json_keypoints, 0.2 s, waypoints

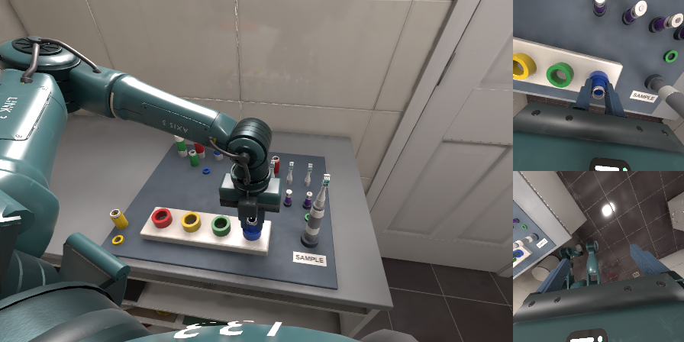R 394 -271 341, 0 0 -100, 0 -100 0, 110. L 360 192 68, 0 0 -100, 35 -94 0, 24. Base. Head 29 42. Camera 102 40 488, 65 36 -67, 48 -88 0
{"right": {"points": [394.5, -271.4, 460.8, 394.5, -206.4, 340.8, 394.5, -336.4, 340.8]}, "left": {"points": [359.4, 191.6, 188.2, 367.4, 171.2, 68.2, 352.3, 212.2, 68.2]}, "base": [0.0, 0.0, 0.000], "head": [0.500, 0.736]}

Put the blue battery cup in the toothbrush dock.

{"right": {"points": [394.8, -271.3, 461.0, 394.8, -206.3, 341.0, 394.8, -336.3, 341.0]}, "left": {"points": [359.4, 191.6, 187.2, 369.7, 165.6, 67.2, 350.0, 217.7, 67.1]}, "base": [-0.2, 0.1, 0.000], "head": [0.498, 0.736]}
